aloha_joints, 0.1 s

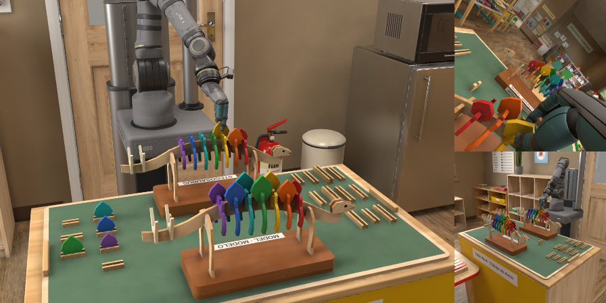R joints 3 -17 27 141 -43 17 64, 405 116 214, 15 -1 -99, 99 -1 15, 3, tips 13 28 105, 14 51 105, 6 37 56. Torso joints 498. Base. Camera 1560 -263 653, -87 30 -39, 32 95 0
[0.050, -0.290, 0.468, 2.460, -0.757, 0.292, 1.118, 0.04, 0.013, 0.028, 0.105, 0.014, 0.051, 0.105, 0.006, 0.037, 0.056, 0.498, 0.000, 0.000, 0.000]

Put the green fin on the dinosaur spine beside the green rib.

[-0.061, -0.327, 0.355, 2.419, -0.625, 0.365, 0.963, 0.09, 0.013, 0.025, 0.105, 0.013, 0.053, 0.105, 0.006, 0.037, 0.058, 0.498, 0.000, 0.000, 0.000]
